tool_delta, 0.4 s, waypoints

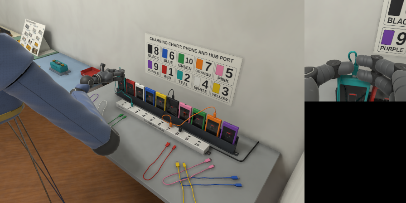R -201 622 1312, 60 13 79, 79 -3 -61, 3, tips 0 -14 159, 15 10 161, -15 14 161. Base. Camera 1661, 0 54 84, 100 -1 0

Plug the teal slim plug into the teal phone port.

R497500504500500500497t500511494i500492495m500489494 B500500500
